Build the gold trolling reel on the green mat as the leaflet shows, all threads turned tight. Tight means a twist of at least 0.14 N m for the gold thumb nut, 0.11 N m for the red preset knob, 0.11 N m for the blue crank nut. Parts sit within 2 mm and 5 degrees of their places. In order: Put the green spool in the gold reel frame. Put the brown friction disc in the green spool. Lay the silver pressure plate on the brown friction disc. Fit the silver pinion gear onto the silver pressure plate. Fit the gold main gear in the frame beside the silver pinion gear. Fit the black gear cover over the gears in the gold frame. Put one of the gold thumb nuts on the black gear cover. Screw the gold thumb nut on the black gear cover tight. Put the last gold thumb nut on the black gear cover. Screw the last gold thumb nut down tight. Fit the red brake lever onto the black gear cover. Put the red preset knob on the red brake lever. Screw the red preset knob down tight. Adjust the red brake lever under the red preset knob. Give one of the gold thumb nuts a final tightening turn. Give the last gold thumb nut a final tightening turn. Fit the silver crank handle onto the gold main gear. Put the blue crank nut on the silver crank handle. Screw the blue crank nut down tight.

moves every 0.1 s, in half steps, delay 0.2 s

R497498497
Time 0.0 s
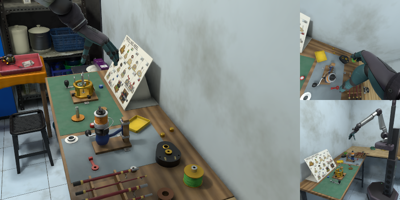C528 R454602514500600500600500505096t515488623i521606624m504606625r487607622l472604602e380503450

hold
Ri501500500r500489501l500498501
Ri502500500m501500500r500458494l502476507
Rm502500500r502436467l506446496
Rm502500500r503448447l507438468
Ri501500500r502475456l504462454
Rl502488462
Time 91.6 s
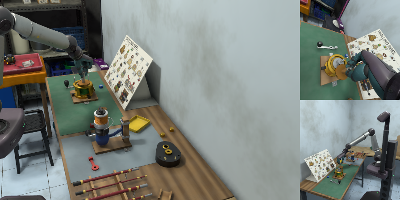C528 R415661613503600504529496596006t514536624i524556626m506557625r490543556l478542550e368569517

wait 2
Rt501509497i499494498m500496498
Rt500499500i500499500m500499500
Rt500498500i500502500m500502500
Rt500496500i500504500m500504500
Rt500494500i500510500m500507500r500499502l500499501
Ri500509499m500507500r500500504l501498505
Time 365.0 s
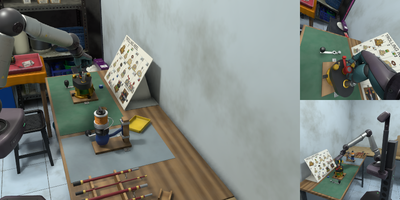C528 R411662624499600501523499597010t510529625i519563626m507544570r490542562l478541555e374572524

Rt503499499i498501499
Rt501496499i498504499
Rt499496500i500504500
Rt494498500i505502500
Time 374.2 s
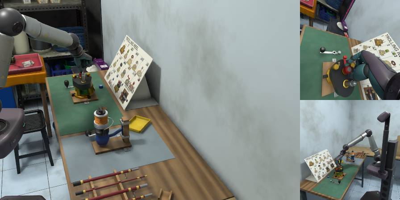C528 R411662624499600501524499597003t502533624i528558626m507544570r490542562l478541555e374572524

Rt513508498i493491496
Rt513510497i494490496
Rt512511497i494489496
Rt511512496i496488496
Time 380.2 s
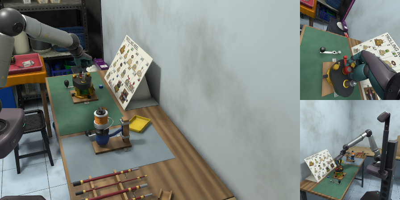C528 R411662624499600501523499597005t504532624i526560626m507544570r490542562l478541555e374572524

Rt512511497
Rt511512496i496488496
Rt509513496
Rt503499499i497500499
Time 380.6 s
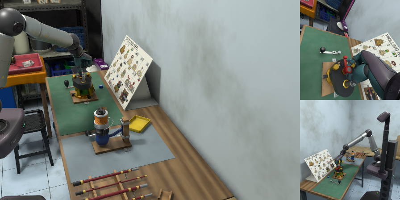C528 R411662624499600501523499597011t512528625i518563626m507544570r490542562l478541555e374572524

Rt501496500i499503500
Rt500496500i500504500
Rt495497500i504502500
Rt490501500i510499500
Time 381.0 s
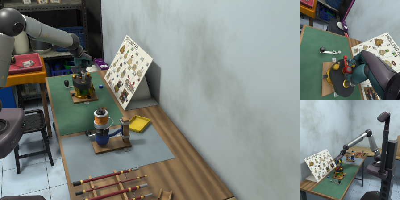C528 R411663623499600501524499597015t514525624i515566626m507545570r490542562l478541555e374572524

Rt486505500i514495500
Rt487508500i512493500
Rt495509500i505492499
Rt503511499i497489498
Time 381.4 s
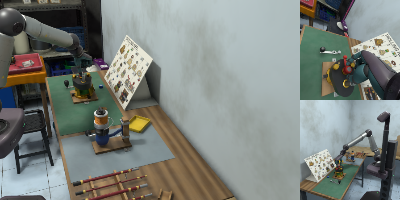C528 R411662623499600501524499597011t501528624i529563626m507545570r490542562l478541555e374572524

Rt510513498i493487496
Rt511508499
Ri494490497
Rt511507499
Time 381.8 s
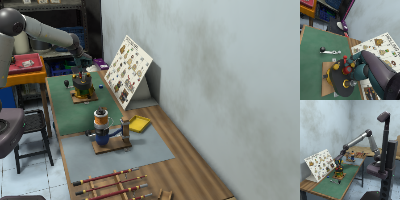C528 R411663624499600501524499597002t501534624i529558626m507544570r490542562l478541555e374572524

Rt511507498i493491496
Rt512508498
Rt512509497i493490495
Rt512510497i494489496
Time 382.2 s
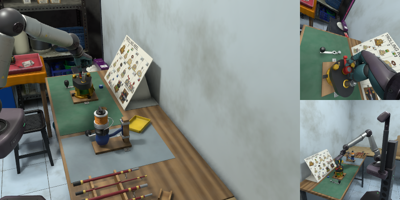C528 R411662624499600501523499597007t504531624i524561626m507544570r490542562l478541555e374572524

Rt512511497i495488496
Ri497487496
Rt504500500i497500500
Rt502497499i498502499
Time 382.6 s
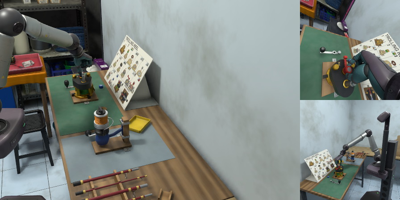C528 R411663624499600501523499597011t513528625i517564626m507544570r490542562l478541555e374572524

Rt501495499i499504499
Rt498497499i502503499
Rt492499500i508500500
Rt487504500i513496500
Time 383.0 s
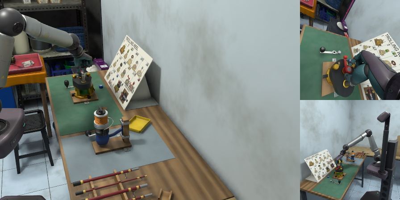C528 R411663623499600501524499597017t514524624i516567625m507545570r490542562l478541555e374572524

Rt486507500i514493500
Rt491508500i508492500
Rt500510500i500491499
Rt508512499i494488497
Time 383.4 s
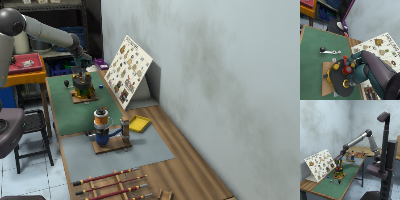C528 R411662623499600501524499597009t499529624i531561626m507545570r490542562l478541555e374572524

Rt510513499i492487496
Rt511507500i494490497
Rt511507499
R499500497i494491496
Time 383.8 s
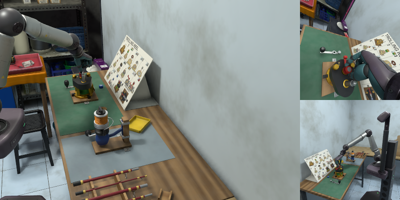C528 R411662624499600501524499597002t501534624i528558626m507545570r490542562l478541555e374572524

Rt512508498
Rt512508498i493490496
Rt513510497i494490496
Ri494489496
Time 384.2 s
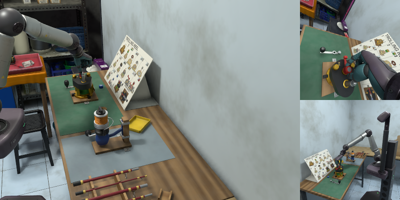C528 R411662624499600501523499597007t505531624i524561626m507545570r490542562l478541555e374572524

Rt511512496
Ri498487496
Rt504498499i498501499
Rt502496500i499504500
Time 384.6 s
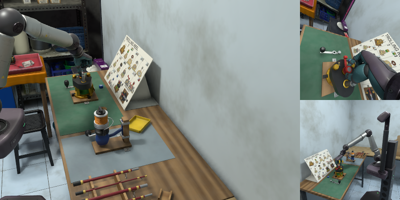C528 R411663624499600501523499597011t513528624i517564626m507544570r490542562l478541555e374572524

Rt499496500
Rt494498500i505502500
Rt488502500i511498500
Rt486506500i514494500
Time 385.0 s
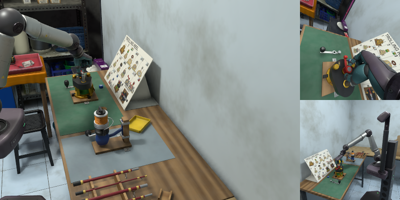C528 R411663623499600501524500597017t513524624i517567626m507544570r490542562l478541555e374572524

Rt489508500i511492500
Rt497509500i504491499
Rt505511499i496489497
Rt510512498i493487496
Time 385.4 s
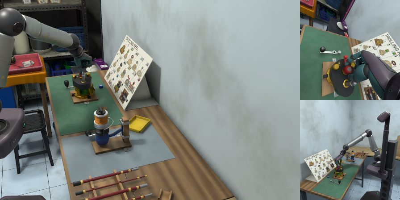C528 R411663624499600501524499597006t499532624i531559626m507544570r490542562l478541555e374572524

Rt511507499i493490497
hold
Rt511507499i494491496
Rt511508498i494491496
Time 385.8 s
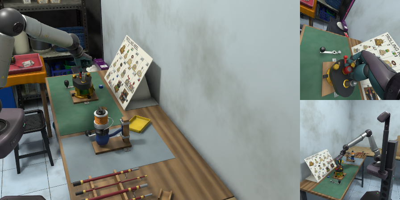C528 R411663624499600501524499597003t502533624i528558626m507544570r490542562l478541555e374572524

Rt512508498i493491496
Rt512509497i493490496
Rt512511497i494489496
Rt511512497i495488496
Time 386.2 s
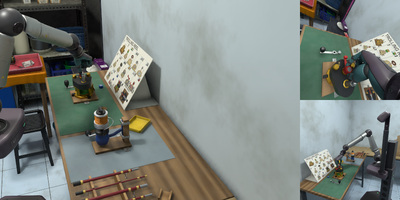C528 R411663624499600501523499597009t507530624i522562626m507544570r490542562l478541555e374572524

hold
Rt504500499i498500499
Rt502497499i500503499
Rt500496499i500504499
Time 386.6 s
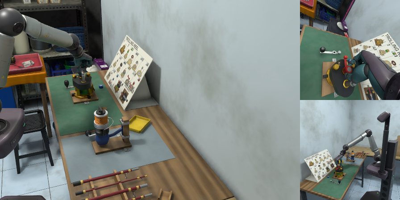C528 R411663624499600501523499597012t514528625i515564626m507545570r490542562l478541555e374572524

Rt497497500i503502500
Rt491500500i509499500
Rt486504500i513495500
Rt486507500i513493500
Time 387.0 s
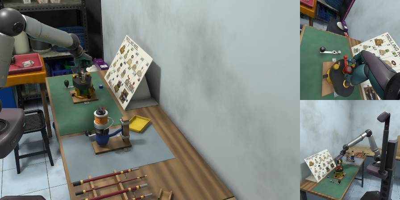C528 R411663623499600501524499597017t511524624i519567626m507544570r490542562l478541555e374572524

Rt493508500i506492500
Rt502510500i499490499
Rt509513499i494487497
Rt510512498i493487496
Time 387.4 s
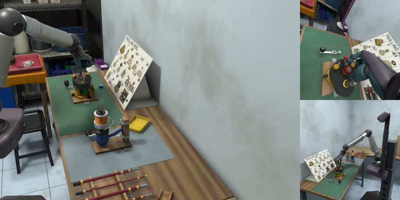C528 R411663624499600501524499597004t500533624i530559626m507544570r490542562l478541555e374572524

Rt511507499i494491497
Ri494491496
Rt511507499i493491496
Rt512508498i493491496
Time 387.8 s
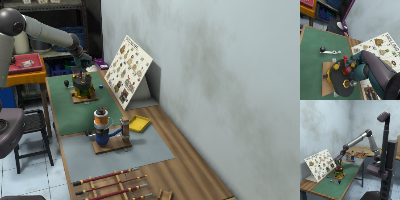C528 R411663624499600501524499597003t502533624i528558626m507544570r490542562l478541555e374572524

Rt512509497i493490496
Rt513510497i494489496
Ri495488496
Rt510513496
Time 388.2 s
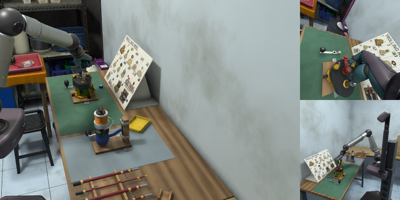C528 R411663624499600501523499597009t508529624i521562626m507544570r490542562l478541555e374572524

Rt508513496i498487496
Rt503498499i498502499
Rt502495499i499504499
Rt499496500i502504500
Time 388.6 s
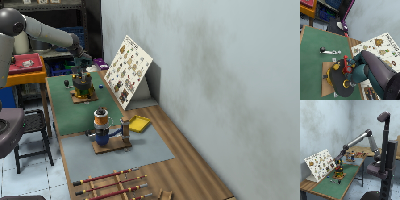C528 R411663624499600501523499597012t514528624i515564626m507545570r490542562l478541555e374572524

Rt493498500i506501500
Rt487503500i511497500
Rt485507500i513493500
Rt490508500i510492500
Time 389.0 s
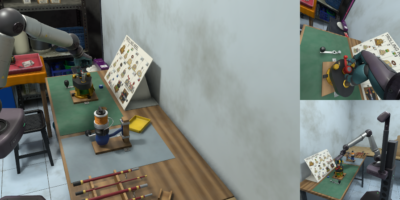C528 R411663623499600501524499597016t508524624i522567626m507544570r490542562l478541555e374572524

Rt498509500i502491499
Rt507512499i496489497
Rt510513499i492487496
Rt511507500i494490497
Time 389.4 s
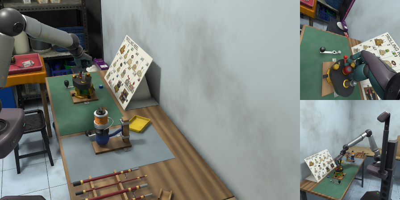C528 R411663624499600501524499597002t500534624i530558626m507544570r490542562l478541555e374572524

Rt511507499i494491497
hold
Rt512507498i494491496
Rt512508498i493490496
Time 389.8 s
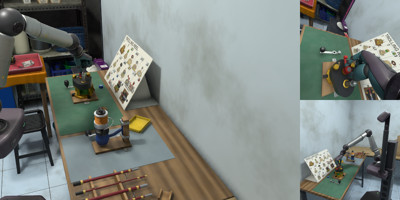C528 R411663624499600501523499597004t503533624i527559626m507544570r490542562l478541555e374572524

Rt513509497i493490495
Rt512511497i494489496
Rt511512496
Rt509513496i498487496
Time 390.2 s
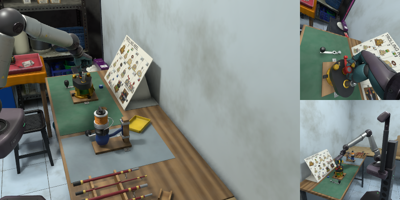C528 R411663624499600501523499597010t510529625i519563626m507544570r490542562l478541555e374572524

Rt503499499i497500499
Rt501496500i498503500
Rt500495500i500504500
Rt496497500i505502500
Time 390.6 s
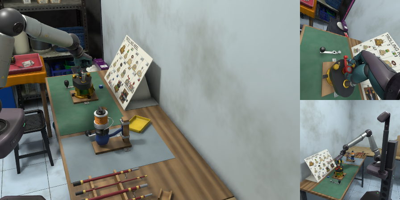C528 R411663624499600501523499597013t514526624i515565626m507545570r490542562l478541555e374572524

Rt490501500i510499500
Rt485506500i513495500
Rt487508500i512493500
Rt495509500i505492499
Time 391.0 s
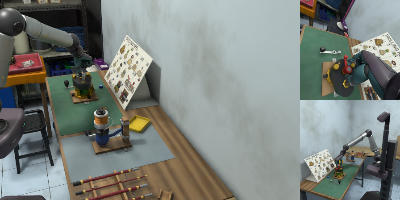C528 R411663623499600501524499597015t505526624i525566626m507544570r490542562l478541555e374572524

Rt504511500i498489498
Rt510512499i493487497
Rt511508499
Rt511507499i494491497
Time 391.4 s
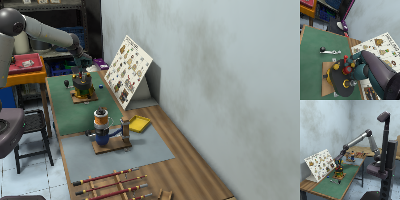C528 R411663624499600501524499597002t501534625i530558626m507544570r490542562l478541555e374572524

Ri494491496
Rt511507498i493491495
Rt512508498
Rt513509497i494490496
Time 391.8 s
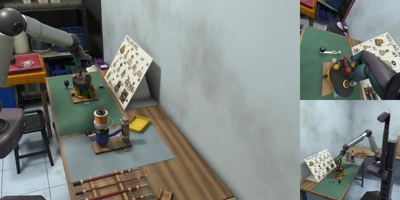C528 R411663624499600501523499597005t503532625i526560626m507545570r490542562l478541555e374572524

Rt512510497i494489496
Rt511511496i494488496
Rt510513496
Rt504500500i497500500
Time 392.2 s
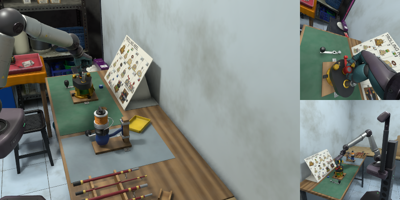C528 R411663624499600501523499597011t511528624i518563626m507544570r490542562l478541555e374572524

Rt502497500i499502500
Rt501496500i500504500
Rt498497499i502503499
Rt492499499i508500499
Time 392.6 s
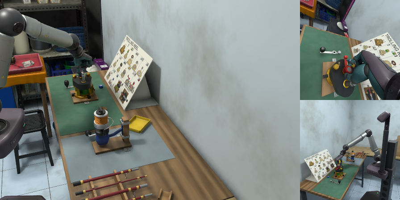C528 R411663624499600501524499597015t515526624i515566626m507545570r490542562l478541555e374572524

Rt486504500i512496500
Rt486507500i513493500
Rt492508500i508492500
Rt500510500i500491499
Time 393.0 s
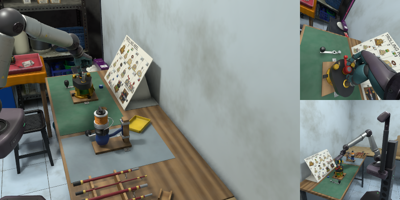C528 R411663623499600501524499597012t502527624i528564626m507544570r490542562l478541555e374572524

Rt507512499i494488497
Rt510512499i493487496
Rt511507500i494490497
Rt511507499
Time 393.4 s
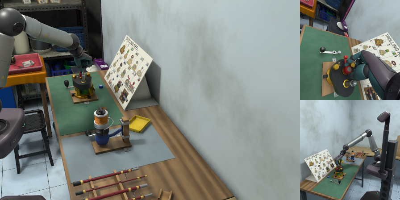C528 R411663624499600501524499597002t501535624i529558626m507544570r490542562l478541555e374572524

Rt511507498i494491496
Rt512508498i494491496
Rt512508497i493490495
Rt512510497i493490496
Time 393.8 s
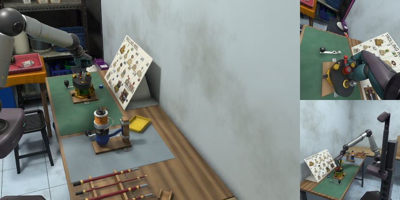C528 R411663624499600501523499597005t504532624i526560626m507544570r490542562l478541555e374572524

Rt512511497
Rt511512497i496488496
Rt509513496
Rt503498499i497501499
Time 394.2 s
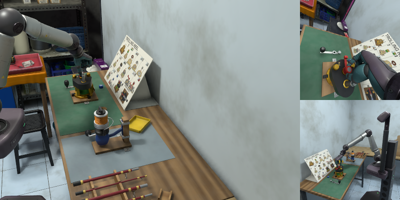C528 R411663624499600501523499597011t512528625i518563626m507544570r490542562l478541555e374572524

Rt501496499i499504499
Rt499496500i501504500
Rt494498500i505502500
Rt489502500i511498500
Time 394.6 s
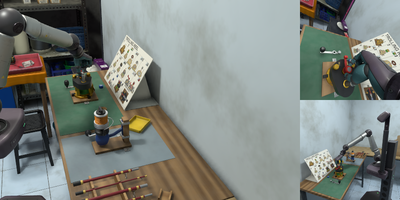C528 R411663623499600501524499597016t514525624i515567625m507545570r490542562l478541555e374572524

Rt486506500i514494500
Rt489508500i511492500
Rt496509500i503491499
Rt505511500i496489498
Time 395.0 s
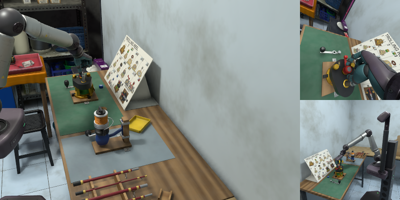C528 R411663624499600501524499597010t500529624i530563626m507544570r490542562l478541555e374572524

Rt510512499i493487497
R499500497t511507499i494490497
hold
Rt511507499i494491496
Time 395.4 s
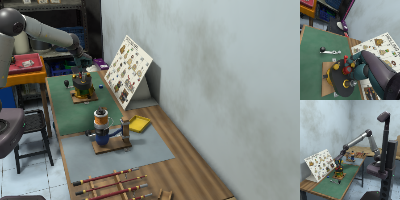C528 R411663624499600501524499597002t502534624i528558626m507544570r490542562l478541555e374572524

Rt512508498i494491496
Rt512508498i493491496
Rt512509497i493490496
Rt513510497i494489496
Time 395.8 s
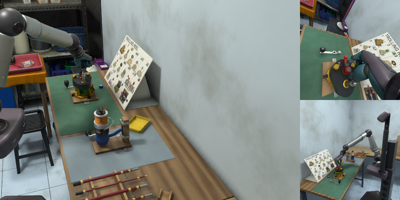C528 R411663624499600501523499597007t505531624i525561626m507544570r490542562l478541555e374572524

Ri495488496
Rt510513496
Rt503500500i497500500
Rt501497500i499503500
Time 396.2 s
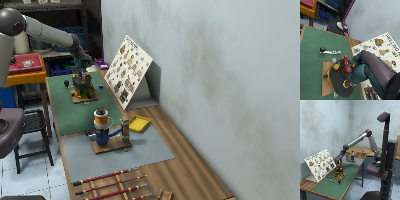C528 R411663624499600501523499597011t513528625i516563626m507544570r490542562l478541555e374572524

Rt500496500i500504500
Rt497497499i503502499
Rt491500499i509499499
Rt486504500i513496500
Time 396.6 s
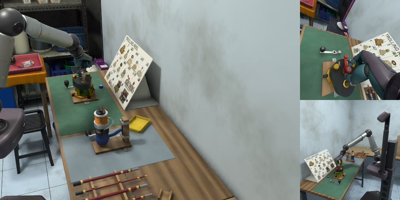C528 R411663623499600501524500597016t514524624i516567626m507545570r490542562l478541555e374572524

Rt486507500i513493500
Rt493508500i506492500
Rt502511499i499490498
Rt509513499i494488497
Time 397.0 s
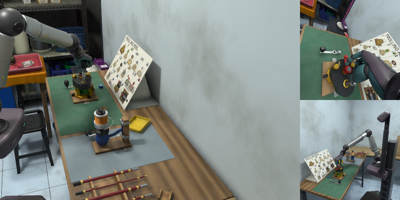C528 R411663623499600501524500597008t498530624i531561626m507544570r490542562l478541555e374572524

Rt510512499i493487496
Rt511507500i494490497
Rt511507499
Rt512507498i494491496
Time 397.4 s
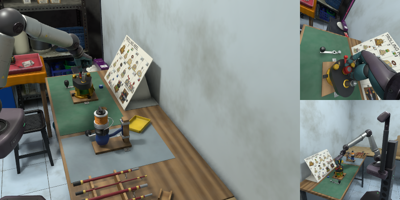C528 R411663624499600501524499597002t501534624i528558626m507544570r490542562l478541555e374572524

Rt512507498i493491496
Rt513508497i493490495
Rt512510497i493489496
Rt512511497
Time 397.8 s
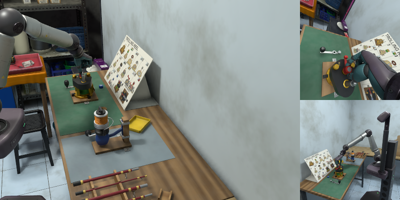C528 R411663624499600501523499597008t506530624i523562626m507544570r490542562l478541555e374572524

Ri496487496
Rt508513496
Rt502498499i498501499
Rt501495499i500504499
